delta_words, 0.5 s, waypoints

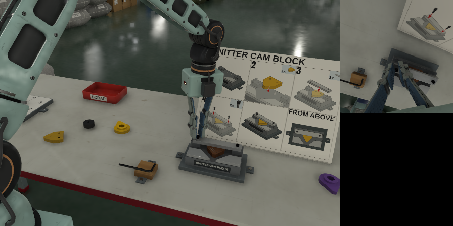R 92 446 721, 0 100 -1, 95 1 31, 14. Base. Camera 530, 1 48 88, 100 -3 0

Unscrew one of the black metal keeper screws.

R left 8 near 14 tipaway 0 close 1
